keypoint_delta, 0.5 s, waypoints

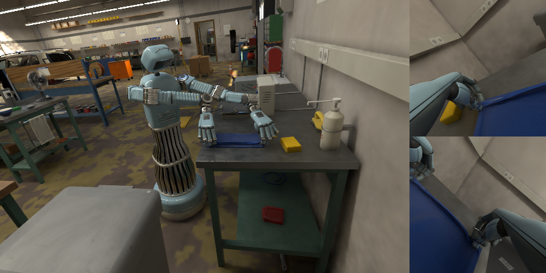R -24 510 963, 0 100 -2, -1 -2 -100, 0, tips 15 79 125, 26 94 127, 7 96 128, -11 98 123, -28 100 107. L 233 511 914, 2 100 -7, -25 7 97, 0, tips 14 -82 125, 26 -95 128, 6 -98 128, -11 -97 123, -28 -101 107. Camera 1417, -5 44 90, 99 12 0

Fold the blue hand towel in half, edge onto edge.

R500500500500501531500500468t501486501i499519500m499516500r500515499l500515499 L500500500492503532509498467t503519501i499483499m500484499r500484499l500485499
